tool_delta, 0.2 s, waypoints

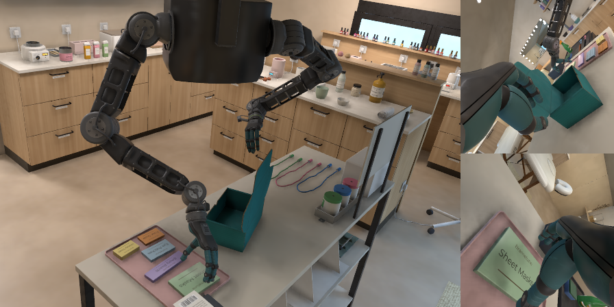R -11 851 915, -28 89 -35, 73 -4 -68, 96, tips 15 -14 122, 21 108 123, 4 108 124, -13 109 121. L 166 710 1477, 15 82 -56, 28 51 81, 25, tips 15 -27 124, 21 -67 125, 4 -67 125, -13 -68 122. Base. Camera 1770, 5 45 89, 99 -11 0

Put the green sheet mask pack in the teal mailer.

R500500500500500500500t500500500i500500500m500500499r500500500 L500500500500500500501t500500500i500500500m500499500r500500500 B500500500
